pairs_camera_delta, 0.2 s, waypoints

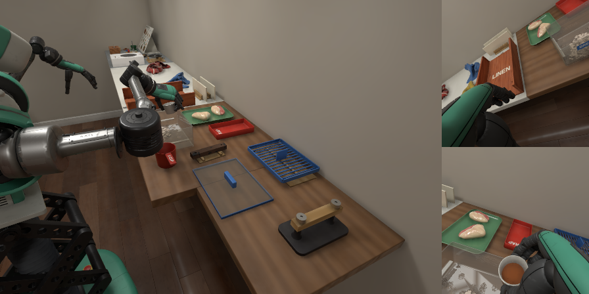R -212 -172 1005, 0 57 82, 93 -29 20, 39, tips 15 16 124, 21 70 125, 3 70 125, -12 63 122, -28 90 109. L -638 -267 1100, 0 85 53, -76 34 -55, 96, tips 15 12 123, 21 -106 124, 4 -106 125, -13 -107 122, -28 -104 102. Base. Camera 560, 0 -85 -53

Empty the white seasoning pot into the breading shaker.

R: position x=+1 y=-1 z=-1 rotation rx=+0.2 ry=+0.1 rz=+0.0 grip=-15 thumb thumb_x=+1 thumb_y=+14 thumb_z=-2 index index_x=+0 index_y=-8 index_z=-2 middle middle_x=+0 middle_y=-5 middle_z=-2 ring ring_x=+0 ring_y=+0 ring_z=+0 little little_x=+0 little_y=+0 little_z=+0 | L: position x=+0 y=+0 z=+0 | base forward=+0 left=+0 turn_left=+0.0
